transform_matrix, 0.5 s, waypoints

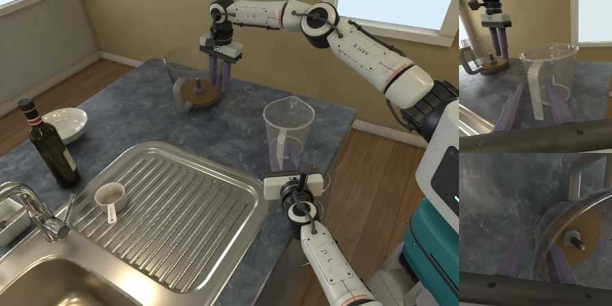R 381 -780 85, 10 -11 -99, 70 -70 15, 36. L 299 -404 89, -18 -97 -17, -98 18 -1, 36. Camera 547 196 689, -13 -72 -68, -97 24 -6
right matrix: 0.708 0.698 0.103 0.381 0.706 -0.700 -0.110 -0.780 -0.005 0.151 -0.989 0.085; gripper: 0.036
left matrix: -0.045 -0.983 -0.178 0.299 -0.166 0.183 -0.969 -0.404 0.985 -0.014 -0.171 0.089; gripper: 0.036

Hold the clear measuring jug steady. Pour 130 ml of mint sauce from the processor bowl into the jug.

right matrix: 0.708 0.698 0.105 0.381 0.706 -0.701 -0.102 -0.781 0.002 0.146 -0.989 0.085; gripper: 0.000
left matrix: -0.045 -0.983 -0.176 0.299 -0.167 0.181 -0.969 -0.405 0.985 -0.014 -0.172 0.088; gripper: 0.000
